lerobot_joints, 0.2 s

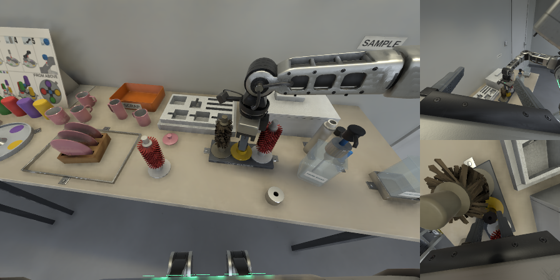R joints 95 34 -104 107 -89 78 1, 414 -111 69, 0 0 -100, 94 -33 0, 30. L joints 47 56 33 118 -59 87 -19, 299 281 498, 52 -85 -7, -81 -46 -37, 110. Torso joints 415. Base. Head -1 50. Camera 117 -1 433, 64 -1 -77, -2 -100 0
{"right_j1.pos": 95.2, "right_j2.pos": 34.2, "right_j3.pos": -103.9, "right_j4.pos": 106.6, "right_j5.pos": -88.9, "right_j6.pos": 78.0, "right_j7.pos": 1.0, "right_grip.pos": 28, "left_j1.pos": 47.4, "left_j2.pos": 56.4, "left_j3.pos": 32.9, "left_j4.pos": 117.9, "left_j5.pos": -59.4, "left_j6.pos": 87.4, "left_j7.pos": -18.9, "left_grip.pos": 100, "t1.pos": 414.5, "forward.pos": 0.0, "left.pos": 0.0, "turn_left.pos": 0.0, "pan.pos": -1.0, "tilt.pos": 49.9}

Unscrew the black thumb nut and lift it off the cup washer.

{"right_j1.pos": 94.7, "right_j2.pos": 34.3, "right_j3.pos": -104.0, "right_j4.pos": 107.2, "right_j5.pos": -89.8, "right_j6.pos": 77.6, "right_j7.pos": -27.0, "right_grip.pos": 19, "left_j1.pos": 46.6, "left_j2.pos": 55.8, "left_j3.pos": 33.7, "left_j4.pos": 118.4, "left_j5.pos": -59.6, "left_j6.pos": 87.7, "left_j7.pos": -18.9, "left_grip.pos": 100, "t1.pos": 418.0, "forward.pos": -0.1, "left.pos": -0.1, "turn_left.pos": 0.0, "pan.pos": -1.0, "tilt.pos": 49.9}
